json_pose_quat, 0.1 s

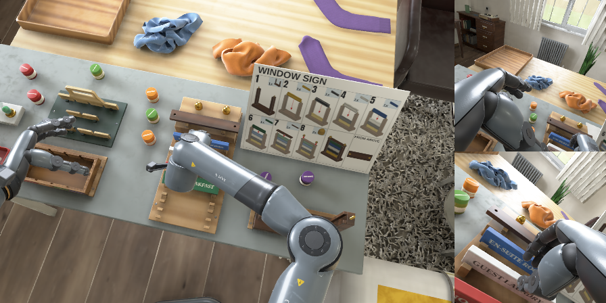R 665 -150 925, 13 -5 -99, 94 -32 14, 24, tips 17 27 124, 25 67 125, 6 67 125, -13 40 67. L 576 81 1222, 24 -70 -67, -94 -35 3, 96, tips 17 13 122, 29 -106 123, 6 -107 125, -18 -107 121. Base. Camera 293 -209 1858, 36 -3 -93, -8 -100 0
{"right": {"position": [0.665, -0.150, 0.925], "rotation": [0.059, 0.812, 0.579, 0.040], "gripper": 0.024, "thumb": [0.017, 0.027, 0.124], "index": [0.025, 0.067, 0.125], "middle": [0.006, 0.067, 0.125], "ring": [-0.013, 0.040, 0.067]}, "left": {"position": [0.576, 0.081, 1.222], "rotation": [0.243, 0.753, -0.517, 0.326], "gripper": 0.096, "thumb": [0.017, 0.013, 0.122], "index": [0.029, -0.106, 0.123], "middle": [0.006, -0.107, 0.125], "ring": [-0.018, -0.107, 0.121]}, "base": [0.000, 0.000, 0.000]}

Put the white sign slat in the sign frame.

{"right": {"position": [0.665, -0.150, 0.922], "index": [0.026, 0.067, 0.125], "ring": [-0.013, 0.040, 0.066]}, "left": {"position": [0.576, 0.080, 1.222]}}
